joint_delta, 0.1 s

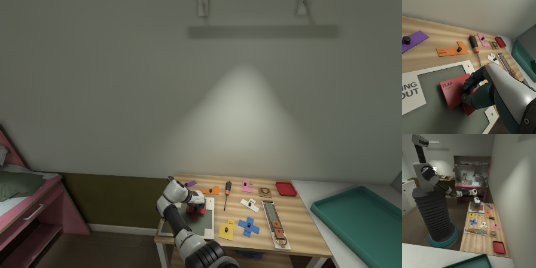R joints 35 -3 48 -40 -84 95, 546 -302 56, 0 0 -100, 3 -100 0, 8, tips 15 34 125, 24 56 126, 6 58 126, -10 42 60, -22 40 54. Torso joints 447. Base. Head -31 29. Camera 71 -49 777, 75 -45 -48, -52 -86 0

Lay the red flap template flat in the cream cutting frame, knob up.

R502501478500517514492t500505499i499497499m500497499r500500500l500500500 B500500500
